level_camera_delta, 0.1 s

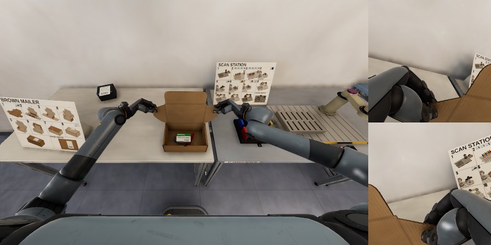R 170 479 472, -84 53 13, 14 -1 99, 0, tips 17 39 123, 24 53 124, 6 54 124, -13 54 121. L -159 476 472, 84 53 11, 13 0 -99, 0, tips 16 -40 124, 24 -55 124, 6 -55 125, -13 -55 121. Base. Head 0 51. Camera 672, 0 78 63, 100 0 0

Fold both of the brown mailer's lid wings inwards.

R501499500500500500501t502514495i499493498m500496498r500496498 L499500499500500500500t502484494i499508497m500507497r500502499 B500500500 E499500
